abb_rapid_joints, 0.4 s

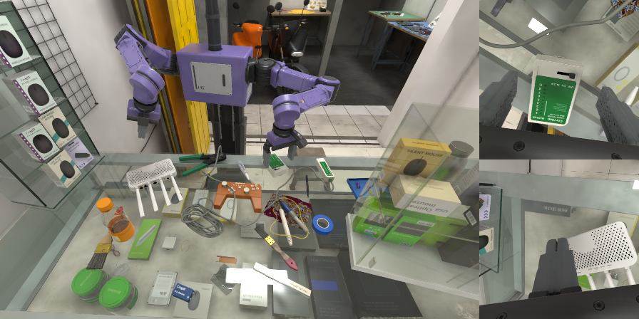R joints 127 3 51 65 -17 -119 57, 569 -107 1164, 0 -40 -92, -45 82 -36, 0. L joints 81 73 108 104 -48 -123 -70, 482 375 1065, 0 0 -100, 60 -80 0, 94. Torso joints 814. Base. Camera 1099 385 1608, -72 -19 -67, -24 97 -1
T_ROB_R: MoveAbsJ [127.2,3.1,50.9,64.6,-17.3,-118.8,57.2], vmax, fine, tool0;
T_ROB_R: g_MoveTo 0.0;
T_ROB_L: MoveAbsJ [80.6,73.1,107.8,103.9,-48.2,-122.9,-70.0], vmax, fine, tool0;
T_ROB_L: g_MoveTo 93.5;
Set_torso [814.1];
Set_base [0.0,0.0,0.0];

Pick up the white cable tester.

T_ROB_R: MoveAbsJ [127.2,3.0,50.9,64.5,-17.2,-118.8,57.2], vmax, fine, tool0;
T_ROB_R: g_MoveTo 5.0;
T_ROB_L: MoveAbsJ [78.2,73.6,107.0,103.9,-52.0,-118.6,-73.1], vmax, fine, tool0;
T_ROB_L: g_MoveTo 88.6;
Set_base [-0.2,0.0,0.0];
